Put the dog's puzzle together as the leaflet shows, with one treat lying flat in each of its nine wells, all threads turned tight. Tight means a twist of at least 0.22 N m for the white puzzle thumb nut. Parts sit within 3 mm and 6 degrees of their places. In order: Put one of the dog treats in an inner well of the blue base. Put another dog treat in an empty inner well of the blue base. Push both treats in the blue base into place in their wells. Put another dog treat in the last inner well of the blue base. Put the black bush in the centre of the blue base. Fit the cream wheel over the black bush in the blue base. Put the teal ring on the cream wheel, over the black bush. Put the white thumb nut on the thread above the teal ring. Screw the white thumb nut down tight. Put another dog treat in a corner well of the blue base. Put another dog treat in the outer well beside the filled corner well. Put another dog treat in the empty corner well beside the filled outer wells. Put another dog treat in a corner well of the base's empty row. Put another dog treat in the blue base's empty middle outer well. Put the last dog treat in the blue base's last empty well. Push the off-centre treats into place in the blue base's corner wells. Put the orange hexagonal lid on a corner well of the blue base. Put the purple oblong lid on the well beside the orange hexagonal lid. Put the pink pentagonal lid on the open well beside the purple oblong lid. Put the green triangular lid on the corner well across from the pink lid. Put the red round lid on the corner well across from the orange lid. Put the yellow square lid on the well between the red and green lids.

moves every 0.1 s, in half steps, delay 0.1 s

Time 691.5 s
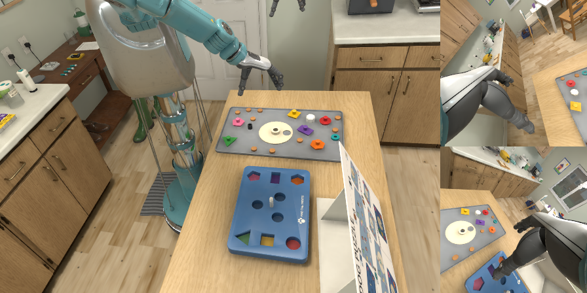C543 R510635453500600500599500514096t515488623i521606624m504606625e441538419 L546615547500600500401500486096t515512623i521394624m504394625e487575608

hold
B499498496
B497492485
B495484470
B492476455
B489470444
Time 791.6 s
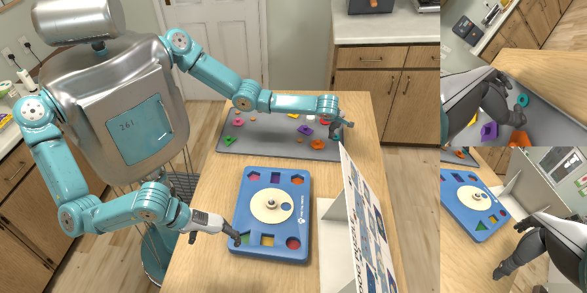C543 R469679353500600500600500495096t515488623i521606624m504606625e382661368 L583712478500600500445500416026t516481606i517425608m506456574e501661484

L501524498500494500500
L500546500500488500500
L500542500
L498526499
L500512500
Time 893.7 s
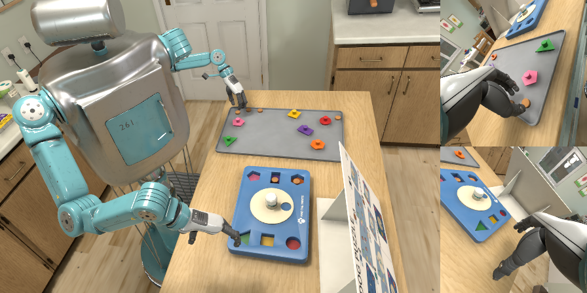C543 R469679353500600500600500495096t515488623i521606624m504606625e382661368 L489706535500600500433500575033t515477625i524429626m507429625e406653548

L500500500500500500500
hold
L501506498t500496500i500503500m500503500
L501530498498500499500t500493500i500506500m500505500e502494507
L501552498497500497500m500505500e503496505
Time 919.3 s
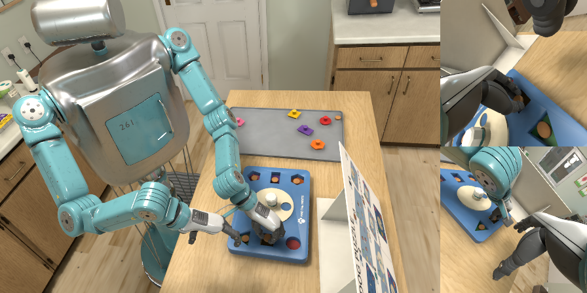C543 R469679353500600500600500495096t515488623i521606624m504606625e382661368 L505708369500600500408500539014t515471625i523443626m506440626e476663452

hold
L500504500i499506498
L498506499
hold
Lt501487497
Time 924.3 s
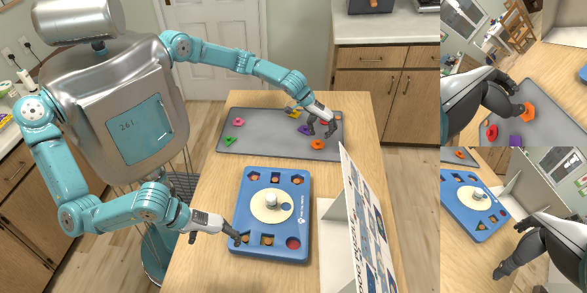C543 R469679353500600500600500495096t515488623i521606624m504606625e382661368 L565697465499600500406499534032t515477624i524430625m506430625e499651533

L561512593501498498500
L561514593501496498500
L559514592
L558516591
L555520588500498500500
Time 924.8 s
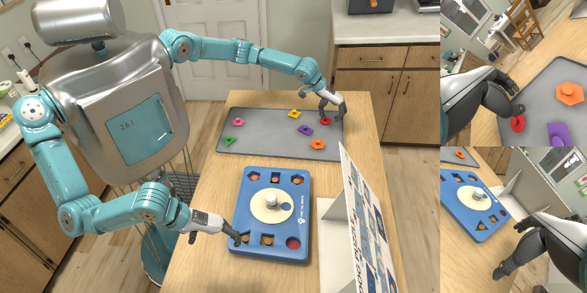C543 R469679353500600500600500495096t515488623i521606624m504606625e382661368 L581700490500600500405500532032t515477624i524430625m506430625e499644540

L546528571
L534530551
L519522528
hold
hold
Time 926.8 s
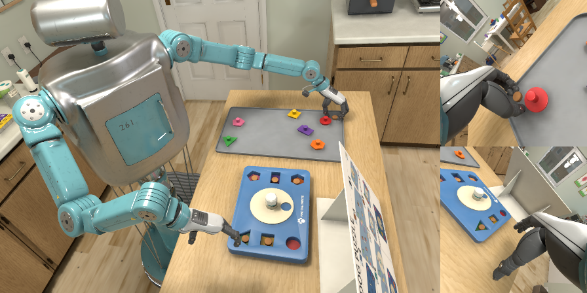C543 R469679353500600500600500495096t515488623i521606624m504606625e382661368 L590715508502600499409502541031t515476624i524430625m506430625e500649534

Lm500498501
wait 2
Lt500496500i500504500m500505500
hold
Li500505500m500505500
Lt500496500i500505500m500505500
Lt500496500i500505500m500505500
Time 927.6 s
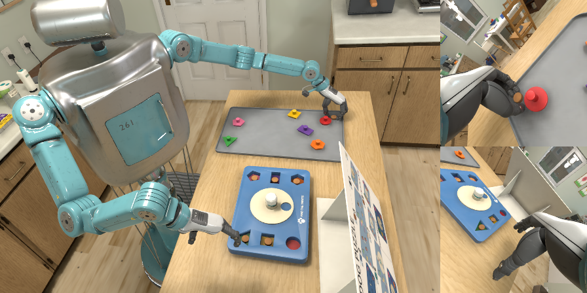C543 R469679353500600500600500495096t515488623i521606624m504606625e382661368 L589715508502600499409502541025t515474624i524434625m506435625e500649534

Lt500496500i500505500m500505500
Lt500495500i500505500m500505500
Lt500499500i500505500m500505500
Lt500497499i500501499m500501499
Lt500491498i499502499m500503498
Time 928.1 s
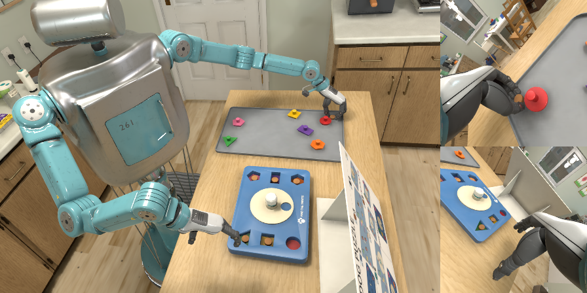C543 R469679353500600500600500495096t515488623i521606624m504606625e382661368 L590715508502600499409502541017t515473625i524440626m507441626e500649534

Lt501486496i499504498m500504497
Lt501485496i499505498
L500496500i499506498m499506497
L500480500
L493464489
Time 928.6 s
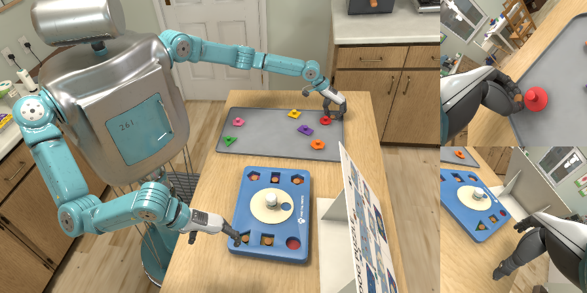C543 R469679353500600500600500495096t515488623i521606624m504606625e382661368 L589715508502600500409502541015t515470624i524440625m507441625e500649535

L477458471500502500500i499507498
L458464447500504500500e490472538
L443474428499506502500
L436482414499506502500
L434484407499506502500
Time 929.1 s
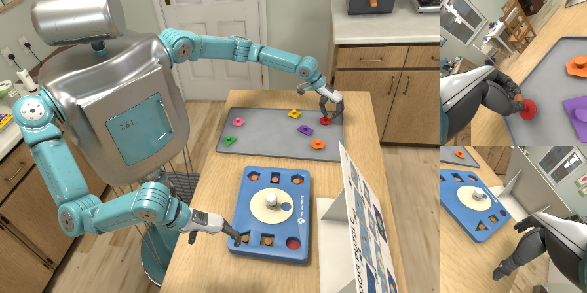C543 R469679353500600500600500495096t515488623i521606624m504606625e382661368 L582706498502600500410502543015t515470624i524440625m506441625e497643543

L435488406500508500500
L435490406500508500500
L439490404499506502500
L440492402499506502500
L441494401499508502500
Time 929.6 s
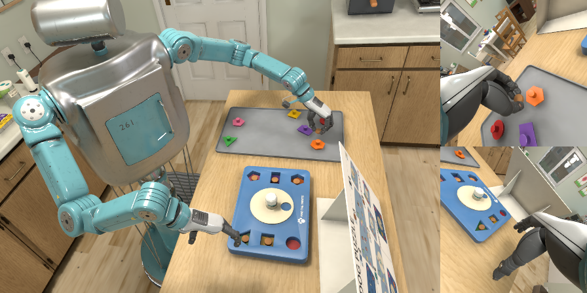C543 R469679353500600500600500495096t515488623i521606624m504606625e382661368 L564703473502600500413502549015t515470624i525440625m506441625e496648541

L444494401499508502500
L446496399502508501500
L447496397500508500500
L451496396499508502500
L452498397499506502500
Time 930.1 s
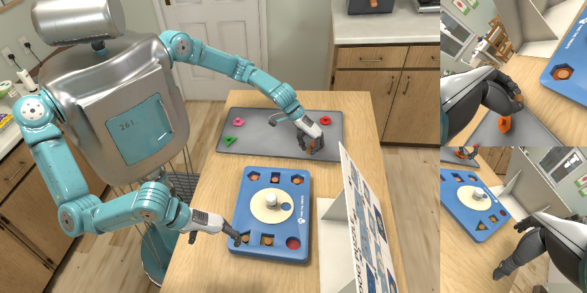C543 R469679353500600500600500495096t515488623i521606624m504606625e382661368 L550701446501600500416501554015t515470624i525440625m506441625e498659525

L454498395500506500500
L455498394500508500500
L458498393500508500500
L461500393500508500500
L462502392500508500500
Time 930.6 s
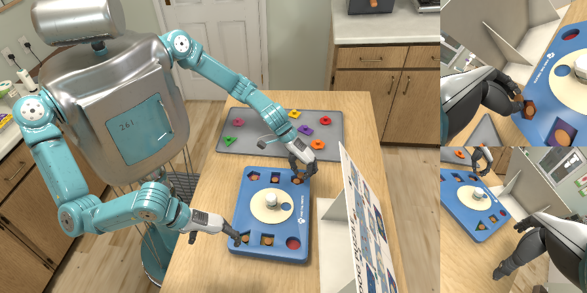C543 R469679353500600500600500495096t515488623i521606624m504606625e382661368 L538701417500600500420500560015t515470624i525440625m506441625e497666501

L463502390500506500500
L465502391498506499500
L467504391498508499500
L472508392500508500500
L473508393499506502500
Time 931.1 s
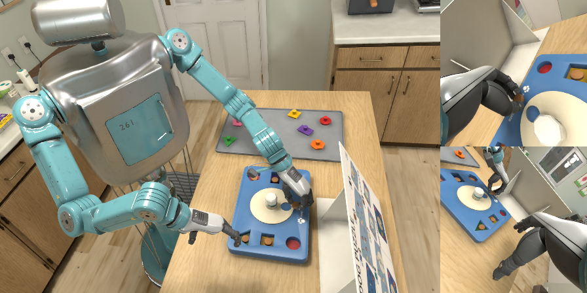C543 R469679353500600500600500495096t515488623i521606624m504606625e382661368 L529702388500600500424500565015t515470624i525440625m506441625e493665474

L477512404497506500500
L480518420
L489522447498504499500
L496526473
L501524493
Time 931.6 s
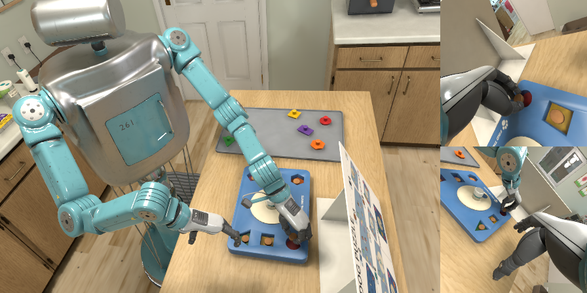C543 R469679353500600500600500495096t515488623i521606624m504606625e382661368 L523705365500600500427500568015t515470624i525440625m506441625e486656453

hold
hold
hold
L500504503
L502506504i498507498m500505499
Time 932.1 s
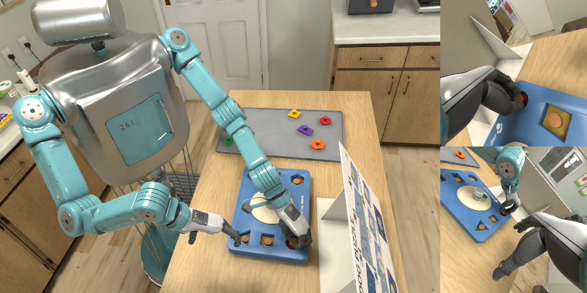C543 R469679353500600500600500495096t515488623i521606624m504606625e382661368 L523708364500600500427500569015t515470624i525440625m506441625e485656451

hold
hold
hold
Lt501493499i499504499m500503499
Lt500499500i501500500m500500499
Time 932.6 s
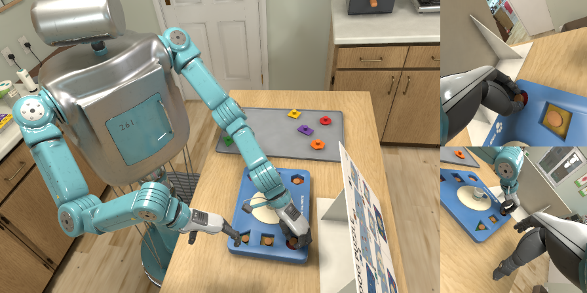C543 R469679353500600500600500495096t515488623i521606624m504606625e382661368 L523709365500600499427500569015t515470624i524440625m506441626e485656452

Lt500501500i500499500m500499500
L500502500t500502500i500498500m500498500
Lt500503500i499498500m500498500
Lt500504500i500497500m500496500
Lt500509500i500492500m500488500
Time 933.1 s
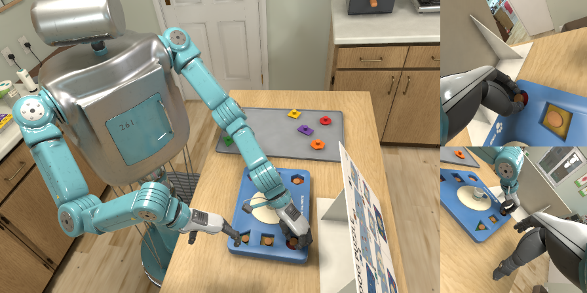C543 R469679353500600500600500495096t515488623i521606624m504606625e382661368 L523709365500600499427501569018t515471624i524437626m506439625e485656452

Lt500510500m500487500
Lt500511501m500487501
L499504502502498501500t500511501i500494500m500492500
L500488500t500508500i500494500
L500460500t500501500i500497500m501500500
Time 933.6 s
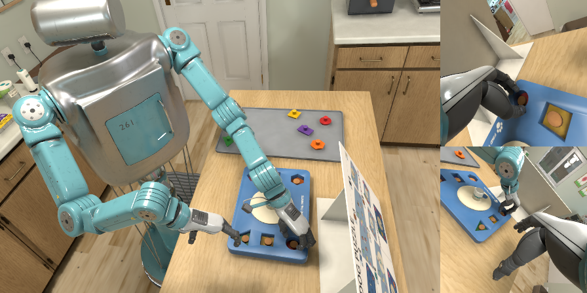C543 R469679353500600500600500495096t515488623i521606624m504606625e382661368 L523708365500600500427500568039t515481624i524430625m506425625e485656452

L501434498t500495500i500500501m500504500
L500428500i500501500
L500444500t500495500m500504500
L500474500t500495499i500503499m500501500e512490502
L500494500t500499500i500501500m500501500
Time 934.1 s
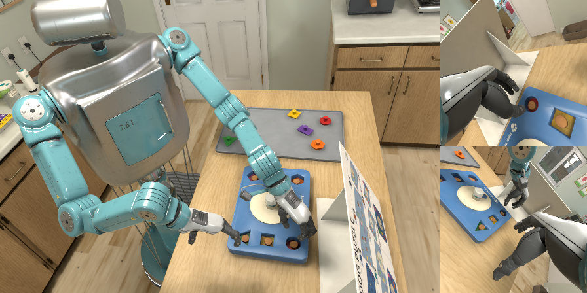C543 R469679353500600500600500495096t515488623i521606624m504606625e382661368 L523694365500600500427500568034t515478624i524429625m506428625e487654452

Lt500498500i500501500m500501500
Lt500494499i500503499m500503499
Lt500500501i500499500m500501500
Lt515496501i501488501m500495502
Lt539479493i502463498m500473505
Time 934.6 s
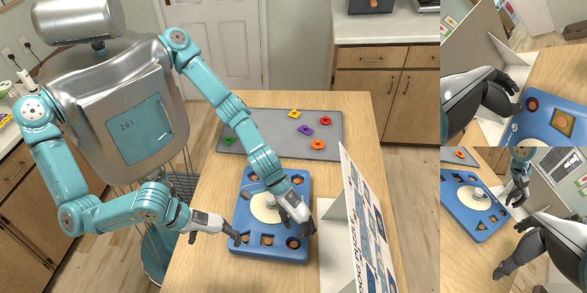C543 R469679353500600500600500495096t515488623i521606624m504606625e382661368 L523694365500600500427500568028t516474624i524431625m506430625e488653452

L500500500t550457478i503441484m500449499
Lt537441461i502444476m498429479
Lt505439454i500463477m498443474
Lt487457466i500482485
Lt489480483i500495495m499495495
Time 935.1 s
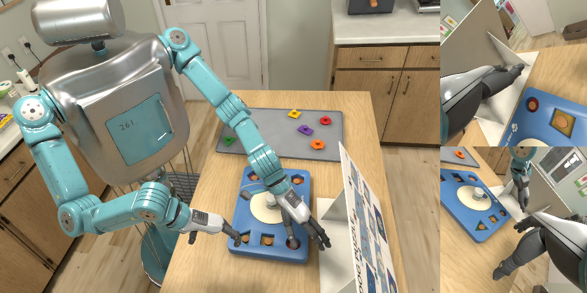C543 R469679353500600500600500495096t515488623i521606624m504606625e382661368 L523694365500600500427500568036t568409583i526363603m505353609e488653452

Lt494495497i500503503m500510508
Lt497507509i502510509m500557522
Lt491515517i502522517m500598495
Lt481521518i502525517m501595455
Lt479517513m504555439
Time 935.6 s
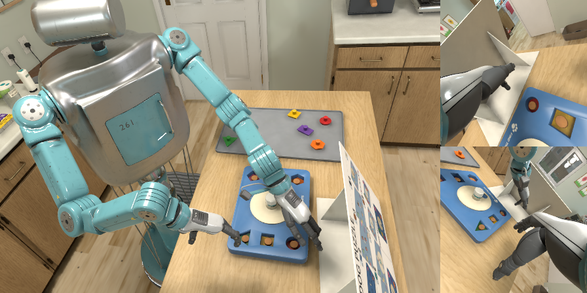C543 R469679353500600500600500495096t515488623i521606624m504606625e382661368 L523694365500600500427500568000t552407586i528374613m500429620e488653452

Lt483509504i500511505m503514459
Lt493504501m499501485
Lt497503500m499499495
L497502503t500503501
L489506517
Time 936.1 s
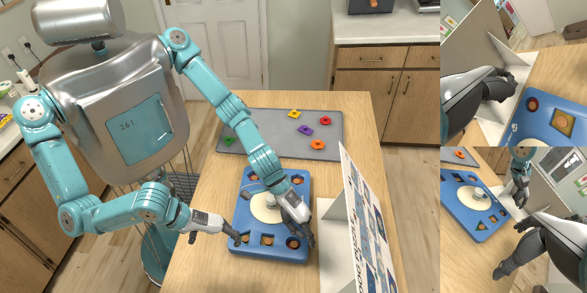C543 R469679353500600500600500495096t515488623i521606624m504606625e382661368 L523694365500600500427500568000t533420594i529390621m505460565e488653452

L479514535
L471528548
L468540552
L472544544
L480540530
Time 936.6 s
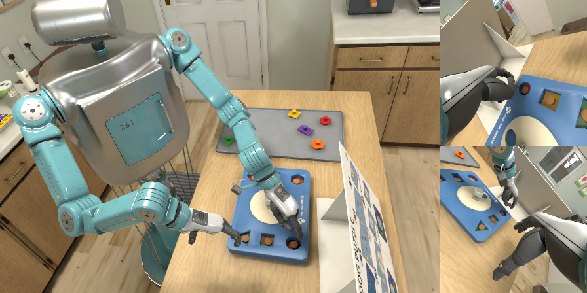C543 R469679353500600500600500495096t515488623i521606624m504606625e382661368 L517701375500600500427500568000t533422595i529390621m505459564e488663462

L489526517
hold
hold
hold
L501526498
L501546498
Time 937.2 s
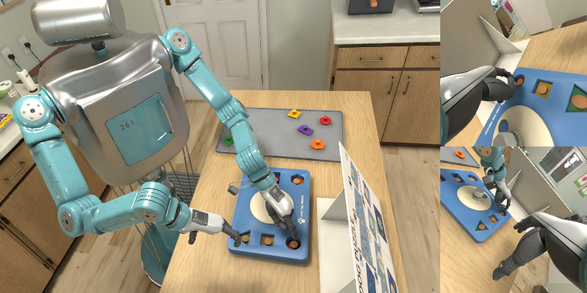C543 R469679353500600500600500495096t515488623i521606624m504606625e382661368 L515705378500600500427500568000t533422595i529390621m505459564e487667467

L500540500
L500522500
L500510500
hold
Li500501501
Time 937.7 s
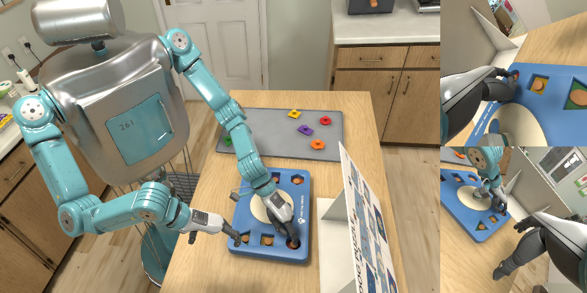C543 R469679353500600500600500495096t515488623i521606624m504606625e382661368 L515713378500600500427500568000t533422595i529390621m505459564e485668467

L500504500
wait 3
L497504500
L496504499i501501500
hold
L498502499
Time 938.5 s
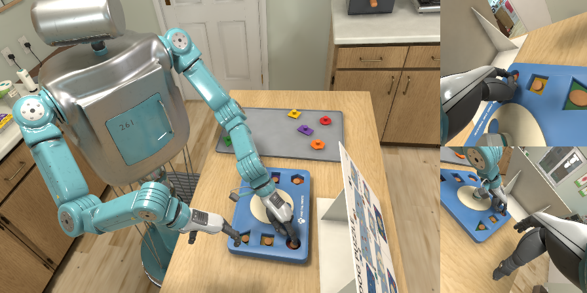C543 R469679353500600500600500495096t515488623i521606624m504606625e382661368 L514713378500600499427501568000t533422595i528389621m505459564e485668467

L498502499i501502501
hold
hold
Li500503501
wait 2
L499502502
hold
L499500502
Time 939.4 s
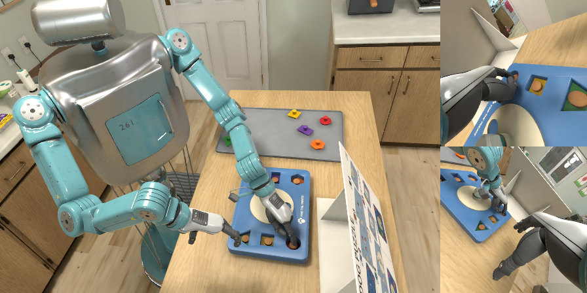C543 R469679353500600500600500495096t515488623i521606624m504606625e382661368 L514712378500600499427500568000t533422595i529390621m505459564e485668467

hold
L500498500
L500494500
L500482500
L503464500i500500501
L504456508i500498499
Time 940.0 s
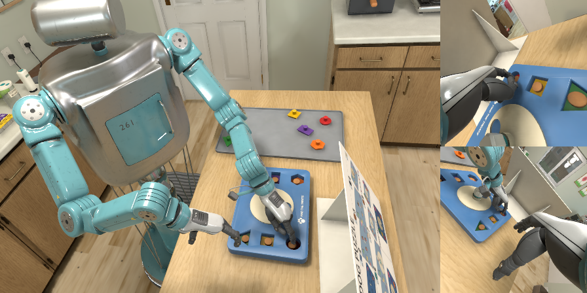C543 R469679353500600500600500495096t515488623i521606624m504606625e382661368 L514710378500600500427500568000t533422595i529392622m505459564e485668467

L505456525
L511464547
L517472571e528508564
L521480589e530508581
L521488597
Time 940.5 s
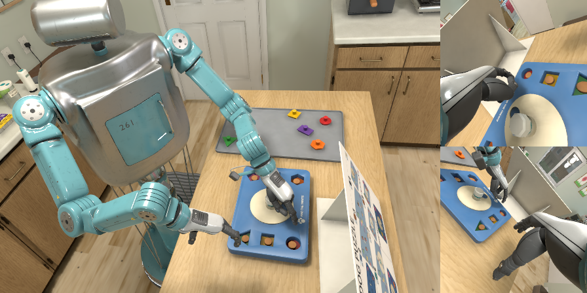C543 R469679353500600500600500495096t515488623i521606624m504606625e382661368 L517700390500600500427500568000t533422595i529390621m505459564e490668475

L522492600
L523496601
L525500603
L525506603
L523510599
